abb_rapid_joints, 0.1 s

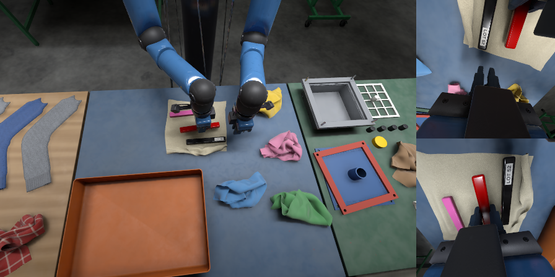R joints -35 8 97 0 -105 -66, 409 18 39, 0 0 -100, 98 20 0, 21. L joints -10 1 110 0 -111 -73, 427 156 61, 0 0 -100, -99 -13 0, 13. Torso joints 706. Base. Camera 738 10 704, -39 5 -92, 0 100 6
T_ROB_R: MoveAbsJ [-35.4,8.0,97.0,0.1,-105.0,-65.9], vmax, fine, tool0;
T_ROB_R: g_MoveTo 20.9;
T_ROB_L: MoveAbsJ [-9.8,0.8,109.9,0.0,-110.7,-72.6], vmax, fine, tool0;
T_ROB_L: g_MoveTo 12.5;
Set_torso [705.6];
Set_base [0.0,0.0,0.0];

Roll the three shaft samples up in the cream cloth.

T_ROB_R: MoveAbsJ [-35.8,9.5,94.5,0.1,-103.9,-61.3], vmax, fine, tool0;
T_ROB_R: g_MoveTo 0.0;
